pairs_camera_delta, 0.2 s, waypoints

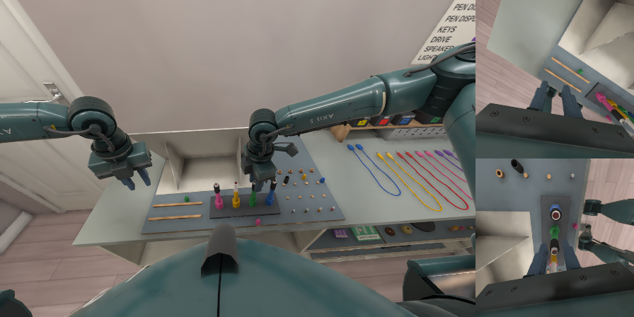R 55 78 493, 0 70 71, 33 67 -66, 29. L -274 68 443, -5 68 73, 91 -26 31, 29. Base. Head -4 46. Camera 557, 0 -70 -71

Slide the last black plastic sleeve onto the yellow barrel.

R: position x=+13 y=-23 z=-9 rotation rx=+0.4 ry=-0.2 rz=-0.1 | L: position x=+0 y=+0 z=+0 | base forward=+0 left=+0 turn_left=+0.0 | head pan=+0.1 tilt=+0.0
